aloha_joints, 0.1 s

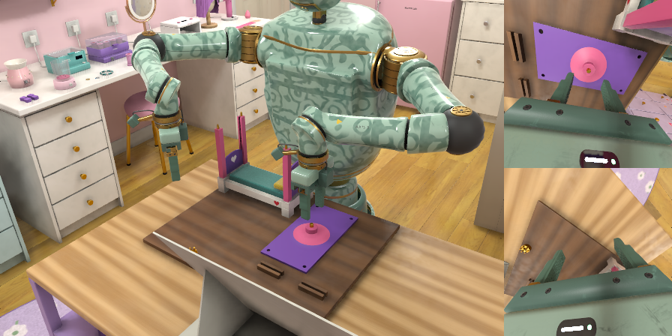R joints 110 38 -99 99 -116 101 -111, 525 -162 906, 0 0 -100, -64 -76 0, 92. L joints 99 48 -93 122 118 -106 18, 429 198 859, -1 1 -100, -100 0 1, 52. Torso joints 228. Base. Camera 1234 685 1501, -67 -56 -49, -61 79 -5
[1.719, 0.830, -1.619, 2.123, 2.067, -1.856, 0.316, 0.47, 1.922, 0.658, -1.736, 1.720, -2.019, 1.756, -1.936, 0.83, 0.228, 0.000, 0.000, 0.000]

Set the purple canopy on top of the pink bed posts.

[1.668, 0.829, -1.625, 2.120, 1.997, -1.825, 0.304, 0.47, 1.922, 0.658, -1.736, 1.720, -2.019, 1.756, -1.936, 0.83, 0.228, 0.000, 0.000, 0.000]
